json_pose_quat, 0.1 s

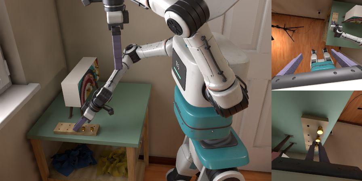R 606 -235 799, 63 -14 -76, 22 97 0, 16. L 372 28 1275, 0 0 -100, 0 -100 0, 128. Base. Camera 386 891 1630, -7 -87 -49, -99 10 -4
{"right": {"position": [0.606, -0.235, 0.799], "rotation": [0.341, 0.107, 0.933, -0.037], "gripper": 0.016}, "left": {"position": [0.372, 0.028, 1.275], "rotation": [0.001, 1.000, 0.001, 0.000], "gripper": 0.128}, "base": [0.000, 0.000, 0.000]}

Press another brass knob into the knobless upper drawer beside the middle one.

{"right": {"position": [0.606, -0.235, 0.802], "gripper": 0.000}}
